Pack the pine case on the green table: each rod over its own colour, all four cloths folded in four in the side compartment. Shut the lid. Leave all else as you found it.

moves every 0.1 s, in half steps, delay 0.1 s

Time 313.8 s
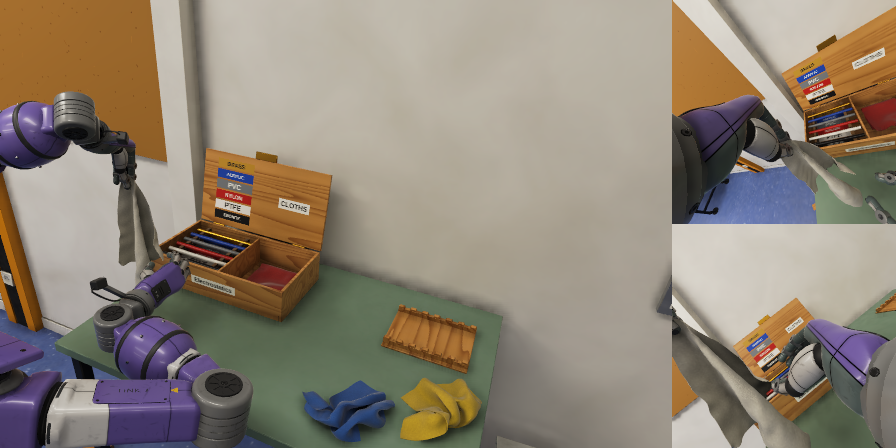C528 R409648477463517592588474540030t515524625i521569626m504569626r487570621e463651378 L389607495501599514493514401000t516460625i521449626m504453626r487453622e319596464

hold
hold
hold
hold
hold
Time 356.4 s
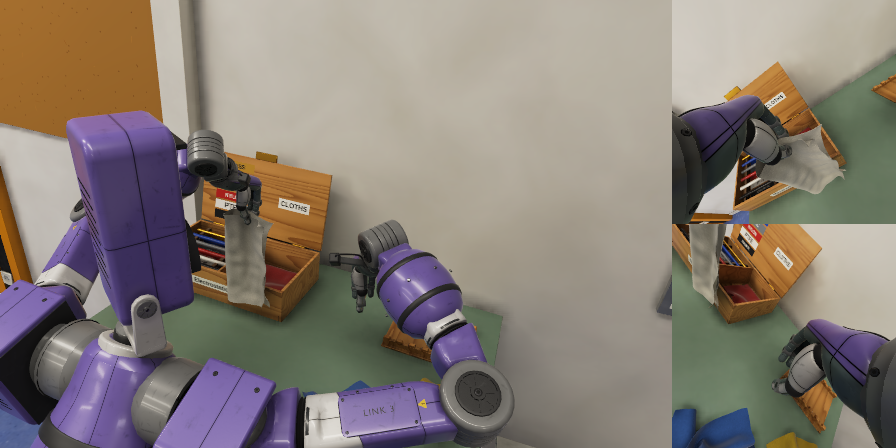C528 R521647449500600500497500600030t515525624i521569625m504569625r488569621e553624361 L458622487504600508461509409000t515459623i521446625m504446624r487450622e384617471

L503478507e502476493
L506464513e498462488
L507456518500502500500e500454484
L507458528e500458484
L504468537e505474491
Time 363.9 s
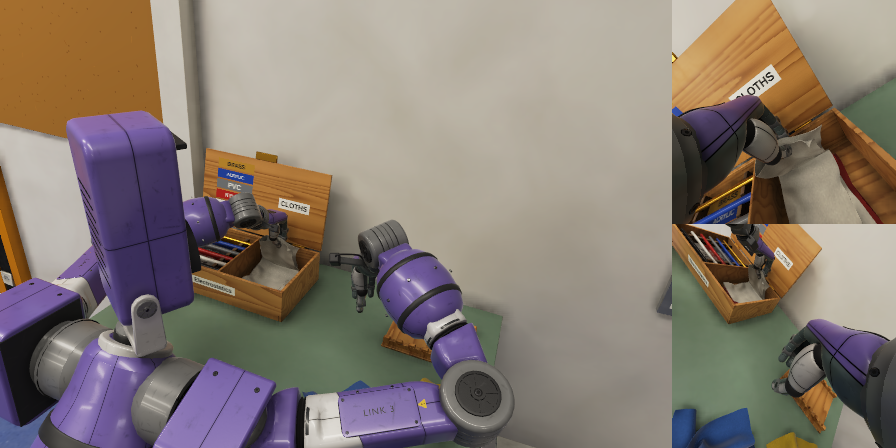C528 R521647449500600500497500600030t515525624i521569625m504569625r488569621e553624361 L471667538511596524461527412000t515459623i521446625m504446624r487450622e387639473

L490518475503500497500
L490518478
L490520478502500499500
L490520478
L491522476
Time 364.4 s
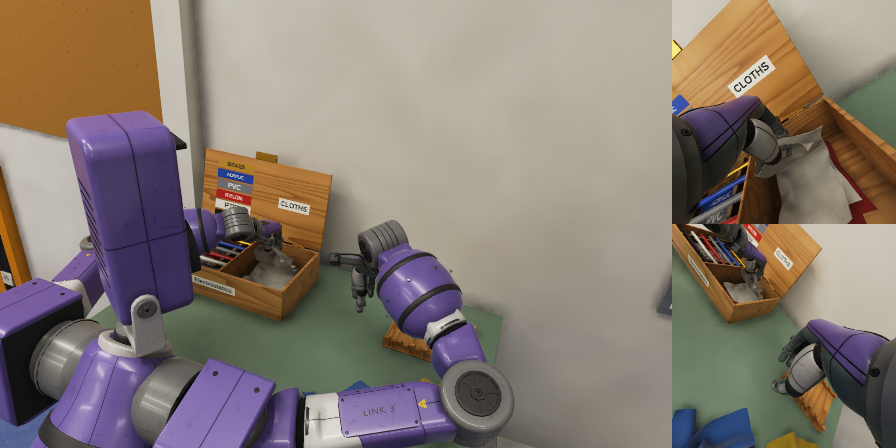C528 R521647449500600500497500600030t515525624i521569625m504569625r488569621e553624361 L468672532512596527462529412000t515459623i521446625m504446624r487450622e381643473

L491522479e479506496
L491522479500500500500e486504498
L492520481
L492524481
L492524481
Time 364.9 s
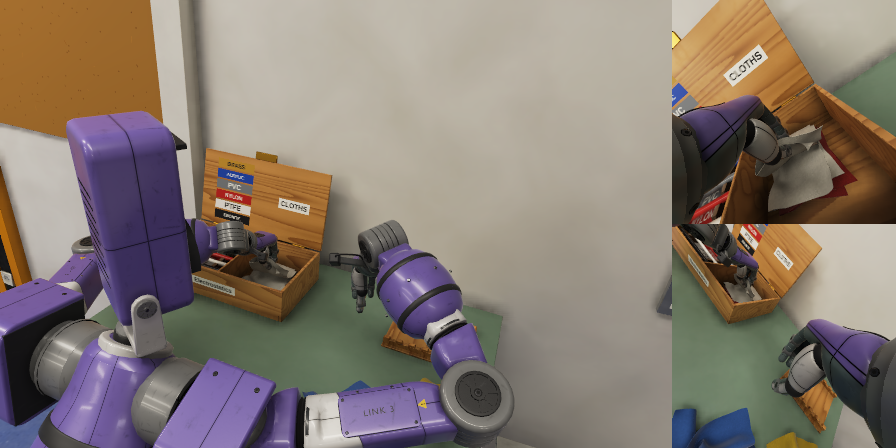C528 R521647449500600500497500600030t515525624i521569625m504569625r488569621e553624361 L465678526512595527462530412000t515459623i521446625m504446624r487450622e376645472

L492524483
L493518485502500499500
L496514488
hold
hold
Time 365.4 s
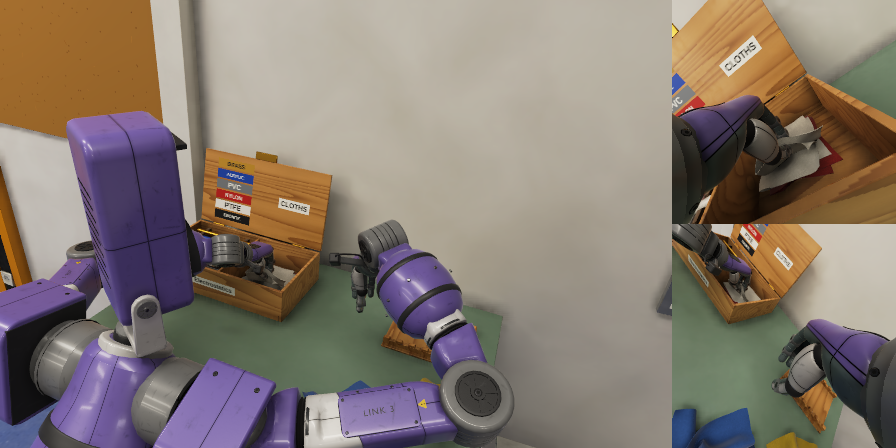C528 R521647449500600500497500600030t515525624i521569625m504569625r488569621e553624361 L463683522513595528462531413000t515459623i521446625m504446624r487450622e373649471

hold
hold
L500500500501502502500t501494498i500504498m501500500r500499500
L499500498t501502500i500497500m500495501r500493501
Lt501510501i500490500m500489501r500486500
Lt500513501i500488500m500489500
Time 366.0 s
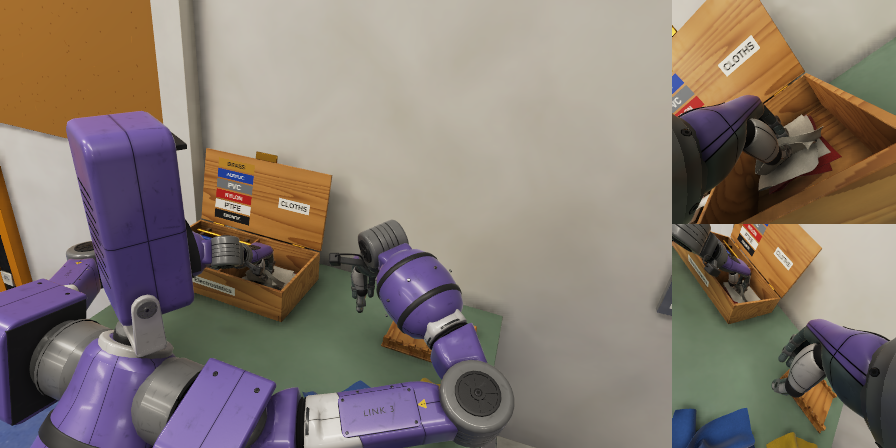C528 R521647449500600500497500600030t515525624i521569625m504569625r488569621e553624361 L463684521512595528461531413000t515459623i521446625m504445625r487448622e373649471

Lt500512501m500492500r501493499
Lr500494500
Lt500502500r500496500
hold
hold
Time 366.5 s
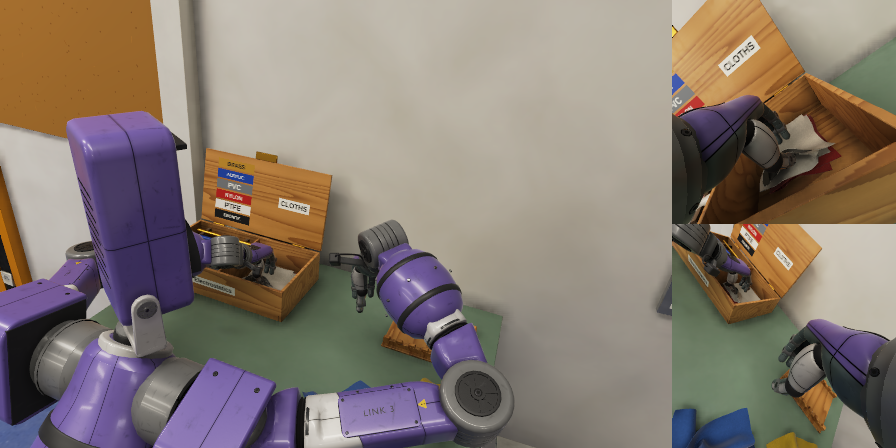C528 R521647449500600500497500600030t515525624i521569625m504569625r488569621e553624361 L463683521512595528461531413024t515473624i521434625m504434625r487434622e373649471

hold
L497496497t500502500i500498500m500498500r500498500
L497492493
L494486487
L492484483t500503500i500497500m500497500r500497500
L492480483498498501500t500503500m500497500r500497500
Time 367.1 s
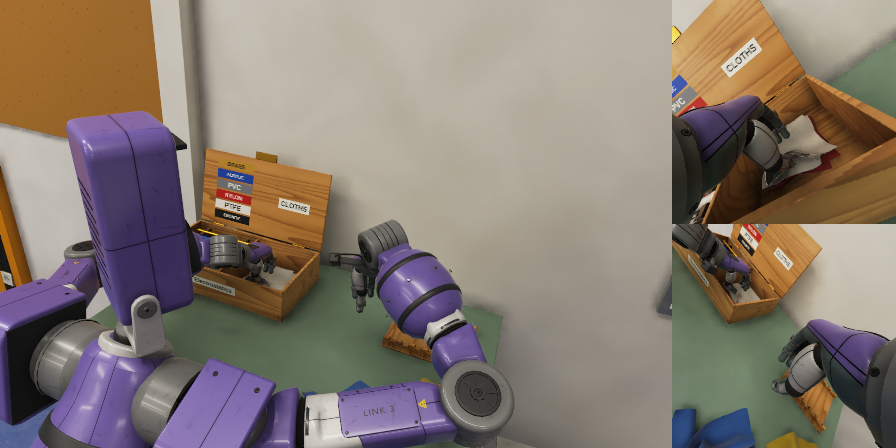C528 R521647449500600500497500600030t515525624i521569625m504569625r488569621e553624361 L462682520513595528461531413027t515474624i521432625m504432625r487431622e372648471

L495476484497498503500m500497500
L496468485494500502500e500474503
L496460488491500505500t500503500i500497500m500497500r500497500
L492452486487500506500t500504500i500496500m500497500r500497500
L491448482485500507500
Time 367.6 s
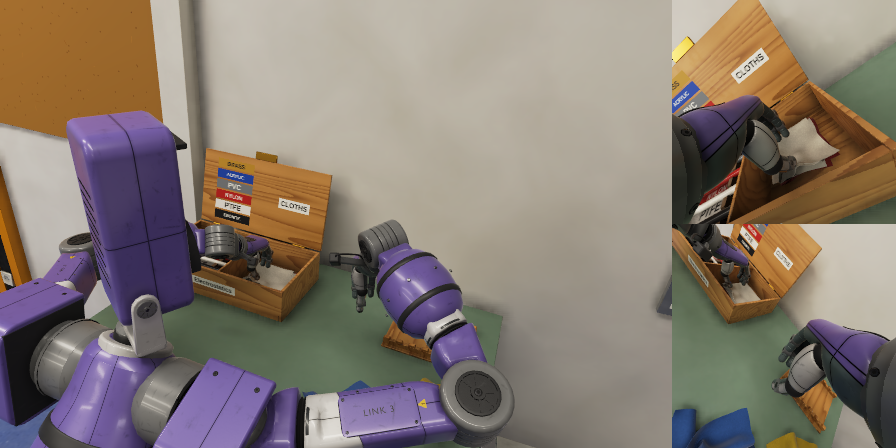C528 R521647449500600500497500600030t515525624i521569625m504569625r488569621e553624361 L461674516510596525461527412034t515477624i521429625m504428625r487428622e371643472

L487440477481500508500
L483438473478500510500
L484448477481500508500
L489462483487500506500
L494482492493500503500
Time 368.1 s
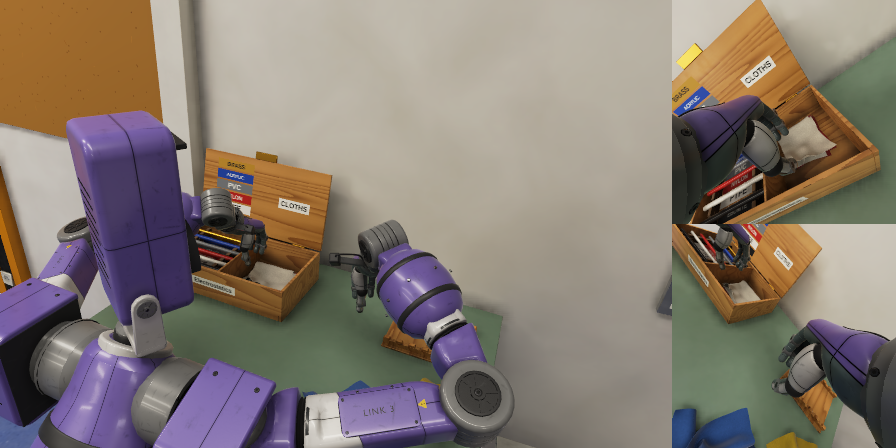C528 R521647449500600500497500600030t515525624i521569625m504569625r488569621e553624361 L457659509504600508460509409040t515481624i521425625m504426625r487425622e373634472

hold
hold
R508500494500502503500 L511500491498508501500t500497500i500502500m500503500r500503500
R518500488501504504500 L521498481498516501500t500498500i500501500m500501500e506492501
R531500481501506507500 L531498468498522501500t501492500i500503500m500502500
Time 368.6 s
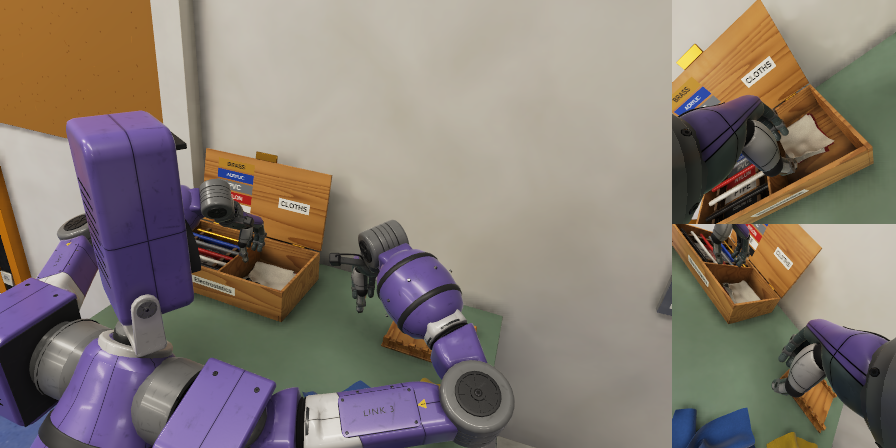C528 R521647448499600500497500600030t515525624i521569625m504569625r488569621e553624360 L456657507502600504458505409039t515480624i521426625m504426625r487426622e373633472

R537500476500506510500 L539496459498530501500t500498500i500503500m500502500
R538500474500506510500 L545496456498532501500t500496500
R538500474500508510500 L545496456498532501500t500502500i500501500m500501500
R540500473502508512500 L543498455498534501500
R540500473502508512500 L542498456498534501500
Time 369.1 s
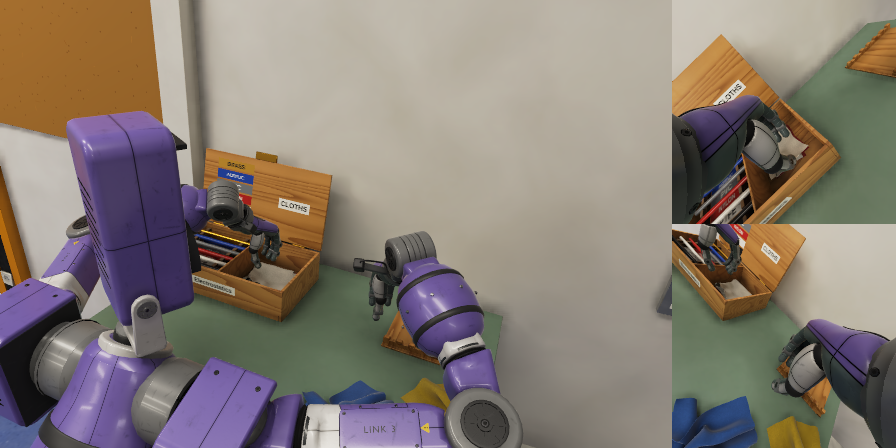C528 R530647442491600501503499600030t515525624i521569625m504569625r488569621e553627351 L467656497501600503436503423031t515475624i521429625m504429625r487428622e378632473

R540500473500508510500 L543496455498532501500
R540500473499508511500 L543496455498532501500e530496502
R540500473500508510500 L543498455498534501500e531494501
R538500474500508510500 L542498456497532500500
R538500474502508512500 L542500456497532500500
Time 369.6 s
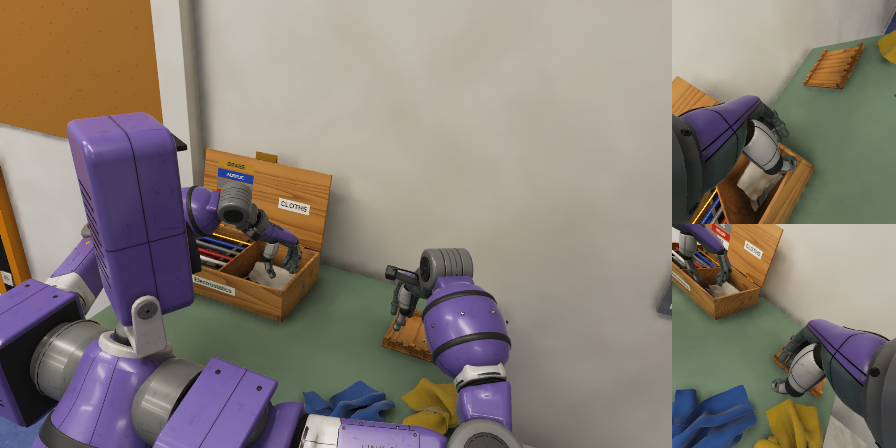C528 R541647435481598503511499599030t515525624i521569625m504569625r488569621e552631342 L478655484500600501415501447033t515477624i521429625m504429625r487428622e386632473

R538502474502506512500 L542506456498534501500
R537502476502506512500 L542510456498534501500
R534502475500506510500 L542512456498532501500
R531502478502506509500 L540516457500532500500
R531504478502506509500 L539520459499532498500
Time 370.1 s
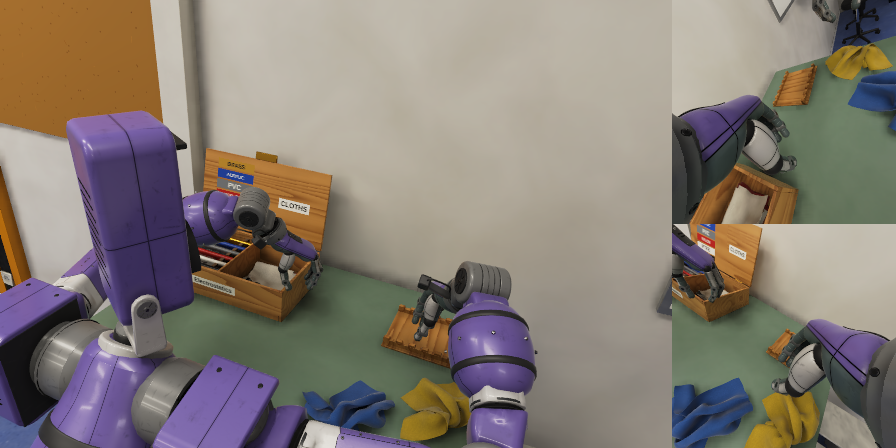C528 R550647428471595505517500599030t515525624i521569625m504569625r488569621e551633335 L490657472499600500403499475033t515477624i521429625m504429625r487428622e396634473

R532504479502506509500 L539522456499532498500
R532504479503506510500 L539520456500532500500e538510493
R531502478503504510500 L539520456500534500500e537508491
R532502476503504510500 L539520456500534500500
R532504476502506512500 L539522456500532500500
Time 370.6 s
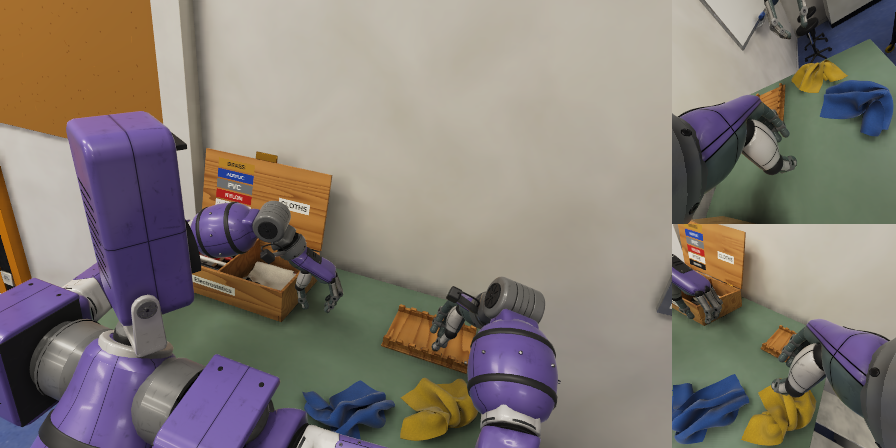C528 R558648423462592510522499598030t515525624i521569625m504569625r488569621e549634331 L500662461499600500400499506033t515477624i521429625m504429625r487428622e406637471

R531506478500506510500 L539522456499532498500
R531504478502506509500 L539522456499534498500
R532502476503506510500 L539522456500534500500
R532502476503504510500 L540520457500532500500
R531504478502504509500 L539520456500532500500
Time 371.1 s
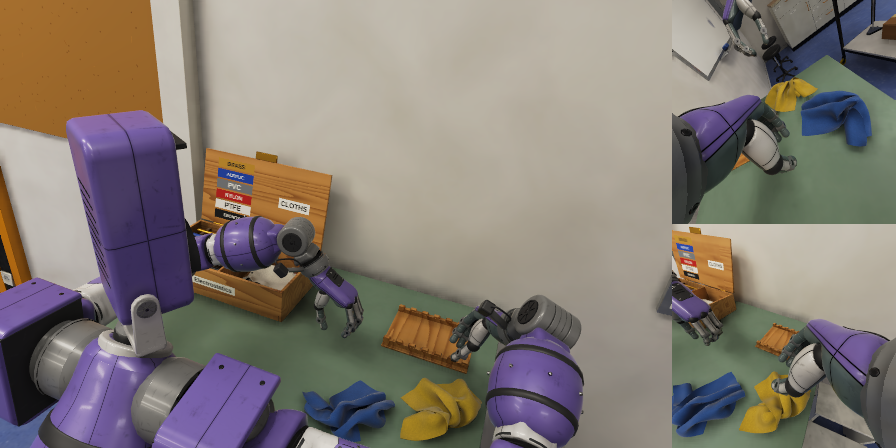C528 R567649417454588514527499596030t515525624i521569625m504569625r488569621e548635328 L511668449499600500407500536033t515477624i521429625m504429625r487428622e419641466

R531504478502506509500 L539522456500532500500e548492474
R532504476502506512500 L537524457500532500500e544476475
R530506476502506512500 L536532461499530498500e543484473
R526508479503508510500 L532542466499526498500e536490474
R521508481503508507500 L525546477502518499500e531498478
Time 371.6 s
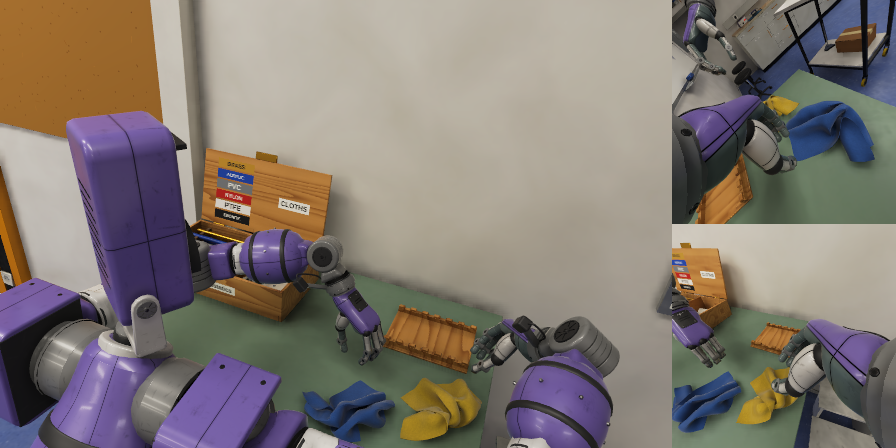C528 R575650410446582518532500595030t515525624i521569625m504569625r488569621e548635327 L521675437499600500422500563033t515477624i521429625m504429625r487428622e432639459

R515508483503508507500 L519548485502512499500e522506482
R513508487503506507500 L514550489500508500500e516516485
R511508488502506506500 L511552491500508500500e512524486
R510506490501506504500 L508544494500506500500
R507504492501506504500 L506530495
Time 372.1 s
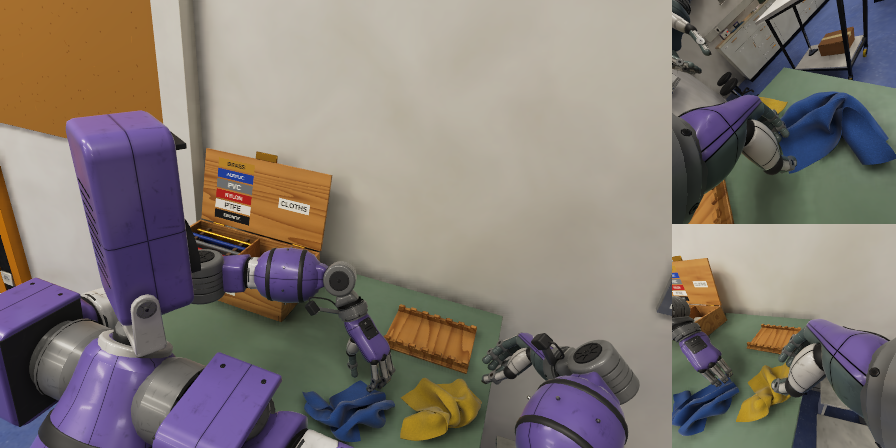C528 R579652406442578524538500592030t515525624i521569625m504569625r488569621e547636325 L526688433499600500430500572033t515477624i521429625m504429625r487428622e439642454

R502502496 L503514497
L502504499
hold
R500500500 L500500500500502500500
hold
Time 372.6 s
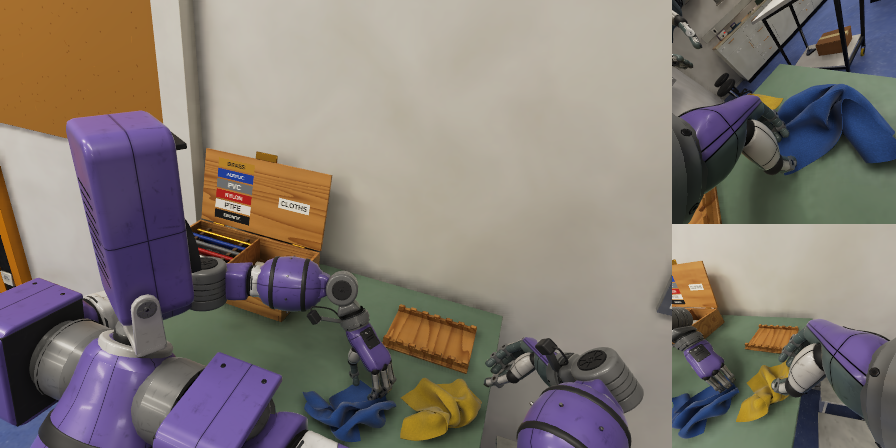C528 R580652405441577526541500591030t515525624i521569625m504569625r488569621e546636324 L527692432499600500431500573033t515477624i521429625m504429625r487428622e440644453

hold
hold
L500502500
L500506500
L500508500
L500508500
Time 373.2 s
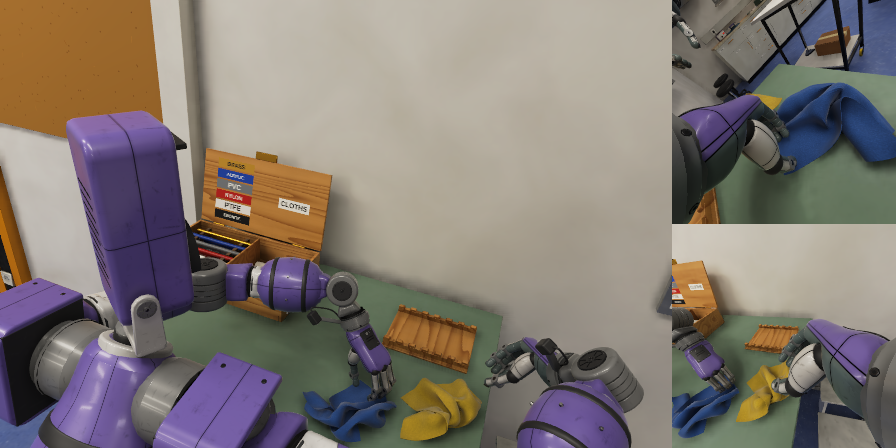C528 R580652405441577526541500591030t515525624i521569625m504569625r488569621e546636324 L527693432499600500432500573033t515477624i521429625m504429625r487428622e440645452

L500508500
L500508500
hold
Li500499501r500502500
L498508501t500496499i500501500m500500501r500505500
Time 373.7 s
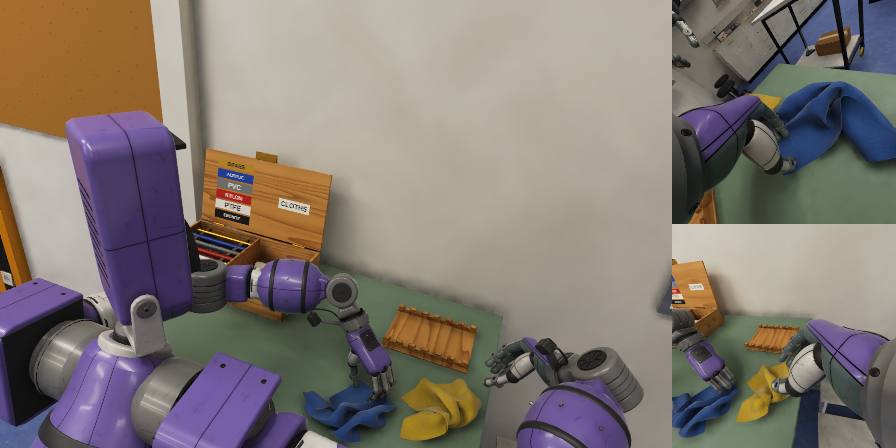C528 R580652405441577526540500591030t515525624i521569625m504569625r488569621e546636324 L527694432500600500432500573032t515477624i521430625m504430625r487428622e440646452

Lt501491499i500503500m500501500
Li500503499m500502500r500504500
Lt500503501i500498501m500498501r500496500
L500508503t499507501
Li500496501
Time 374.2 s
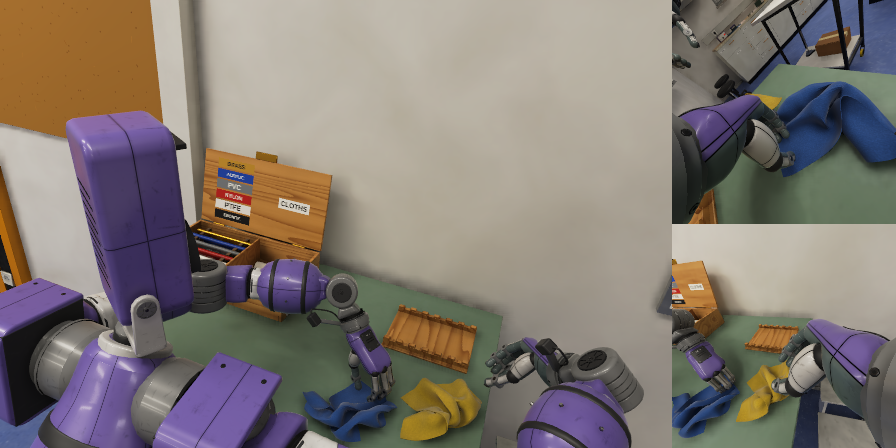C528 R580652405441577526540500591030t515525624i521569625m504569625r488569621e546636324 L527694432500600499432501573026t516472624i521431625m504431624r487431622e440646452

Lm500497501
hold
Lm500497501
L500508500500498500500i500496501
Lm500496502
hold
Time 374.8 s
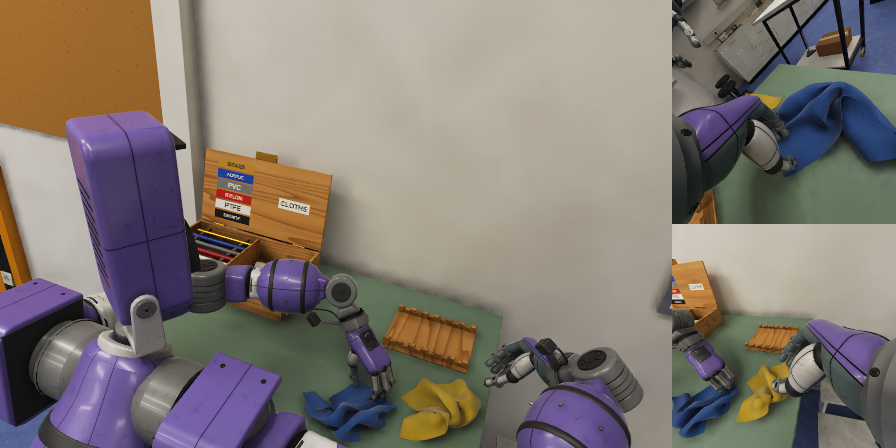C528 R580652405441577526540500591030t515525624i521569625m504569625r488569621e546636324 L527694432501600499431501573032t515477624i521430625m504430625r487428622e440646452

Li500496501
hold
L498508501m499496501
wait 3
Lt500498500i500502500m500501501r500503500
Lt500496500i500506500m500504500r500505500
Lt500496500m500505500r500505500
Lt500496500i500507500m500505500r500505500
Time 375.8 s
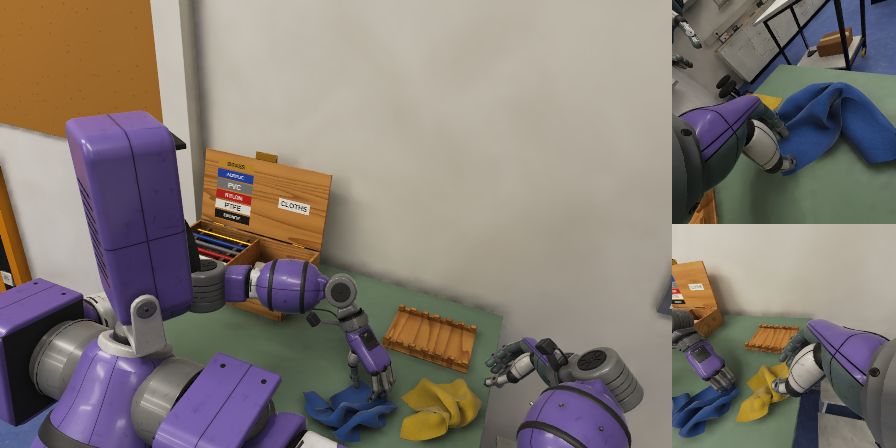C528 R580652405441577526541500591030t515525624i521569625m504569625r488569621e546636324 L527694432501600499431502573029t515475624i521431626m504431625r487432622e439646453

Lt500497500i500507499m500505500r500505500
L498508504t500497500i500507499m500505500r500505500
Lt500497500i500506499m500505500r500505500
Lt500496500i500505500m500504500r500505500
Lt500496500i500504500m500504500r500505500
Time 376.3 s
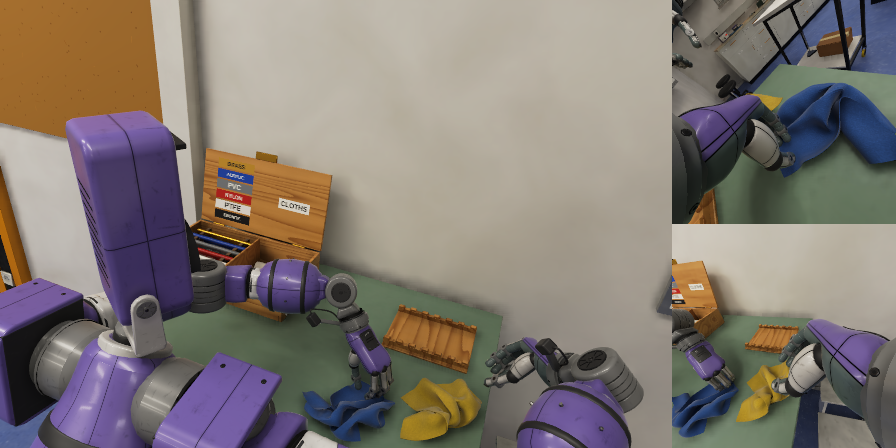C528 R580652405441577526540500591030t515525624i521569625m504569625r488569621e546636324 L527694432501600499431501573016t515471624i521440625m504439625r487439622e439646453

Lt500496500i500504500m500504500r500505500
L498508501t500495500i500505500m500504501r500506500
Lt500495500i500505500m500504501r500506500
Lt500495500i500505500m500504500r500506500
Lt500494500i500506500m500505500r500506500
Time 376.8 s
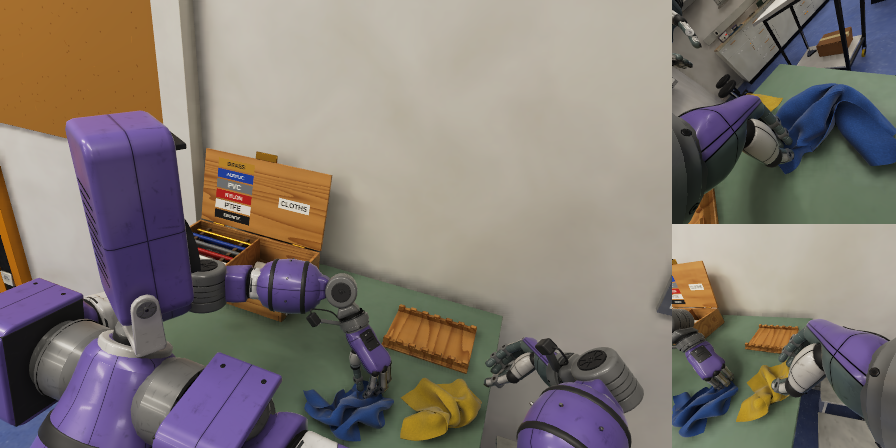C528 R580652405441577526540500591030t515525624i521569625m504569625r488569621e546636324 L527694432501600499431501573005t515465625i521446626m504445625r487448622e440646453

Lt500494500i500506499m500505500
Lt500494500i500506499
Lt500493500m500505500
Lt500493499m501500500
Lt501491497i500502499m501502499
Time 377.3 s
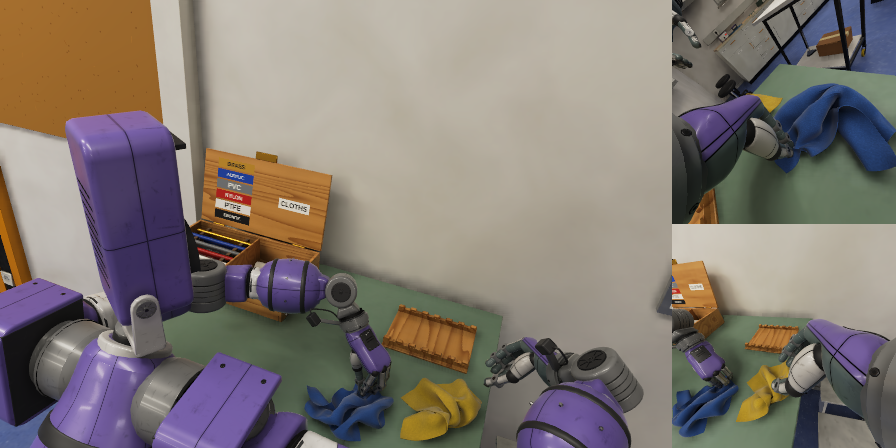C528 R580652405441577526540500591030t515525624i521569625m504569625r488569621e546636324 L527694432500600499431501573000t515461626i521452625m504450626r487453622e440646453

L500508503t501487496i499506498m500503499
Lt502484494i499507497m500505498
Lt502485495
hold
hold
hold
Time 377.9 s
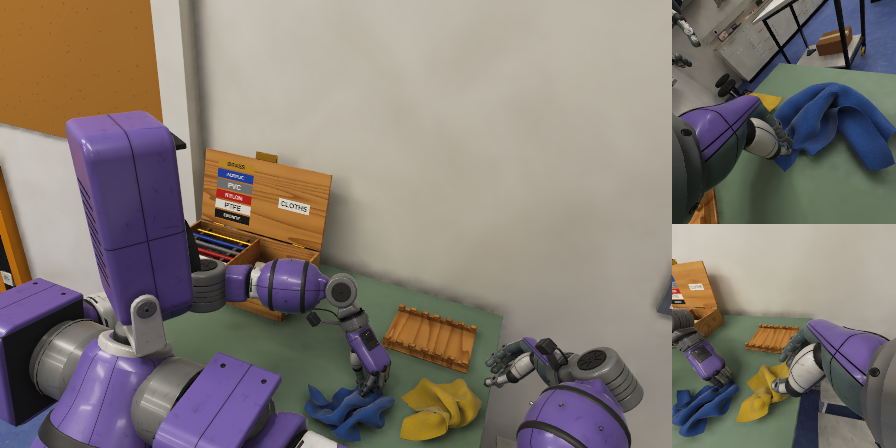C528 R580652405441577526540500591030t515525624i521569625m504569625r488569621e546636324 L527694432500600500431500573000t514458625i522451625m504452625r487453622e440646453

hold
L500502500
L500496500
L500486500
L500476500
L500474500
L500474500
L498472501
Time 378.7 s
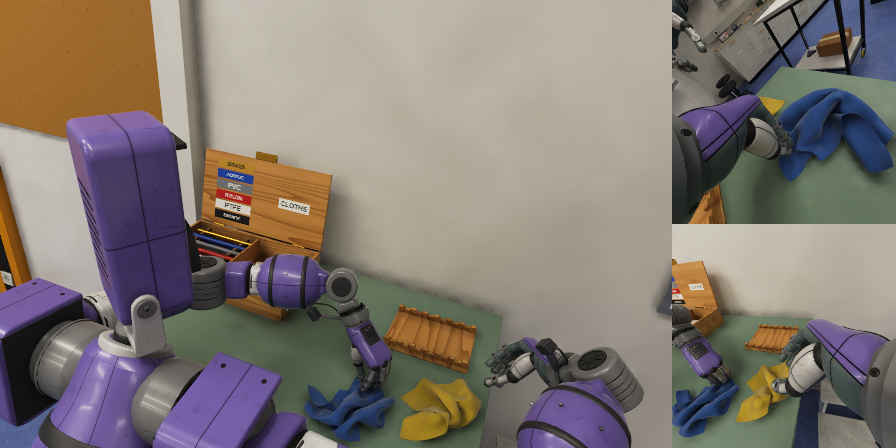C528 R580652405441577526540500591030t515525624i521569625m504569625r488569621e546636324 L527690432500600499431501573000t514458625i522451625m504452625r487453622e440644453

L497470500500498500500
L493460501500494500500t501496499i499502499m500498500r500498500e489466512
Re501506502 L488452502500490500500i499500500r500496500e483450517
L487448503500486500500i499501500m500499500e481452518
L488452502500486500500t501495498e478464515
